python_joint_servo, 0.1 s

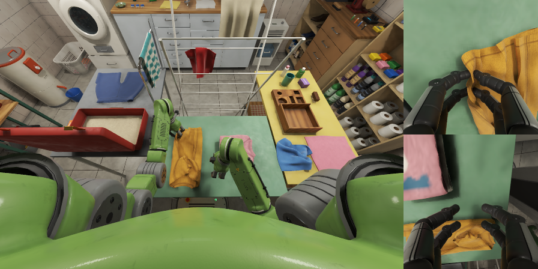R joints -28 -56 60 107 133 138 -18, 264 -75 924, 0 11 -99, -100 9 1, 40, tips 19 -28 146, 18 28 147, -18 28 147, -18 -28 147. L joints -2 2 28 73 139 132 -153, 498 154 844, -4 -12 -99, -31 -94 12, 1, tips 19 10 145, 18 -7 144, -18 -7 144, -18 8 144. Torso joints 771. Base. Head 0 62. Camera 97 0 1599, 47 0 -88, 0 -100 0
right.servo_j([-0.483, -0.978, 1.050, 1.867, 2.320, 2.415, -0.313])
right.gripper.move(0.040)
right.move_thumb(0.019, -0.028, 0.146)
right.move_index(0.018, 0.028, 0.147)
right.move_middle(-0.018, 0.028, 0.147)
right.move_ring(-0.018, -0.028, 0.147)
left.servo_j([-0.034, 0.038, 0.483, 1.274, 2.419, 2.308, -2.668])
left.gripper.move(0.001)
left.move_thumb(0.019, 0.010, 0.145)
left.move_index(0.018, -0.007, 0.144)
left.move_middle(-0.018, -0.007, 0.144)
left.move_ring(-0.018, 0.008, 0.144)
torso.move(0.771)
base.move(0.000, 0.000, 0.000)
head.move(0.001, 1.083)

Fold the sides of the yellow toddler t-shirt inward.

right.move_thumb(0.019, -0.027, 0.146)
left.servo_j([-0.041, 0.035, 0.501, 1.274, 2.375, 2.335, -2.657])
left.gripper.move(0.000)
left.move_thumb(0.019, -0.012, 0.133)
left.move_index(0.018, 0.022, 0.126)
left.move_middle(-0.018, 0.022, 0.126)
left.move_ring(-0.018, -0.020, 0.127)
